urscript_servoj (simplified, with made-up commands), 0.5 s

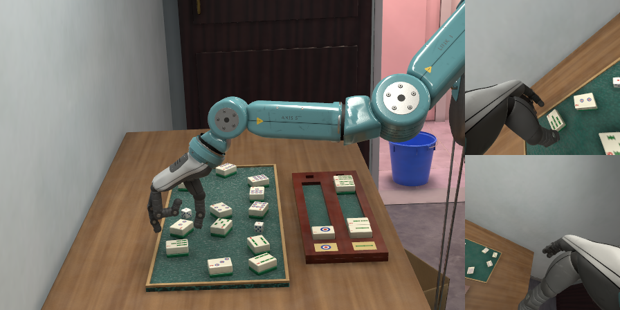R joints 124 -2 -59 66 68 -114 61, 470 24 1391, 0 0 -100, 100 0 0, 96, tips 15 -12 123, 21 106 124, 4 106 125. L joints 37 40 -10 60 29 -57 18, 569 537 868, 0 0 -100, -89 -45 1, 38, tips 15 -11 124, 15 -83 126, 7 -43 74. Torso joints 358. Base. Camera 33 1584 1424, 35 -87 -35, -93 -36 -5
right: servoj([2.1590, -0.0377, -1.0353, 1.1521, 1.1878, -1.9890, 1.0664])
right: rq_move(0)
right: set_thumb([0.015, -0.012, 0.123])
right: set_index([0.021, 0.106, 0.124])
right: set_middle([0.004, 0.106, 0.125])
left: servoj([0.6474, 0.6981, -0.1794, 1.0490, 0.4982, -0.9982, 0.3166])
left: rq_move(155)
left: set_thumb([0.015, -0.011, 0.124])
left: set_index([0.015, -0.083, 0.126])
left: set_middle([0.007, -0.043, 0.074])
set_torso([0.358])
set_base([0.000, 0.000, 0.0000])

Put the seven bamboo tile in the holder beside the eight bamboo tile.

right: servoj([2.1589, -0.0378, -1.0348, 1.1512, 1.1884, -1.9892, 1.0661])
left: servoj([0.6705, 0.6844, -0.1870, 0.9974, 0.4936, -0.9664, 0.2958])
left: rq_move(158)
left: set_thumb([0.015, -0.012, 0.124])
left: set_index([0.015, -0.082, 0.126])
